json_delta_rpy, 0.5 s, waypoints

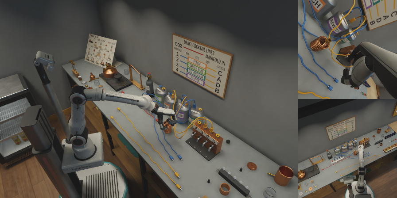R 706 -98 975, 15 -43 -89, 95 32 0, 18, tips 24 39 155, 24 95 156, 9 62 106, -14 57 94, -31 56 84. Base. Camera 400 -1072 2029, 13 78 -61, 98 -21 -6

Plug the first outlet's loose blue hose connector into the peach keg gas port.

{"arm": {"position": {"x": -0.9, "y": -2.4, "z": 0.3}, "rotation": {"roll": 0.3, "pitch": -0.1, "yaw": 0.0}, "thumb": {"thumb_x": 0.0, "thumb_y": 0.3, "thumb_z": -0.1}, "index": {"index_x": 0.2, "index_y": -0.4, "index_z": -0.3}, "middle": {"middle_x": 0.0, "middle_y": 0.0, "middle_z": -1.2}, "ring": {"ring_x": 0.0, "ring_y": 0.0, "ring_z": -0.3}, "little": {"little_x": 0.5, "little_y": -0.4, "little_z": -0.1}}, "base": {"forward": -44.0, "left": -112.4, "turn_left": 0.0}}
